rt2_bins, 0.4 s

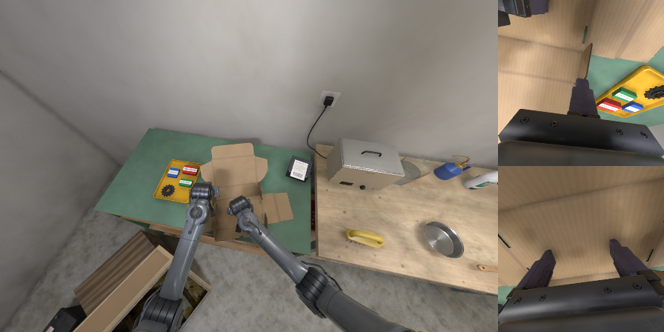R 484 -5 17, 21 0 -98, 1 100 0, 94. L 566 123 106, 37 -1 -93, 2 100 0, 0. Base. Camera 228 -10 876, 51 -8 -85, -15 -99 0

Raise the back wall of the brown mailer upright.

0 128 128 128 128 128 128 0 96 129 117 128 112 128 255 128 128 128
